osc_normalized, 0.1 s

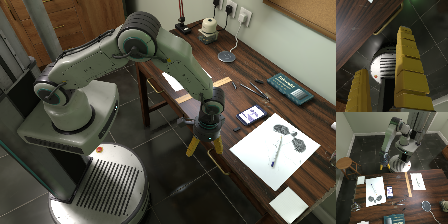R 532 31 167, 0 0 -100, 31 -95 0, 93. Camera 507 -424 891, -14 62 -77, 97 23 0

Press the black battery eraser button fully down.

[-0.058, 0.139, 0.002, 0.003, -0.009, 0.048, -1.00]
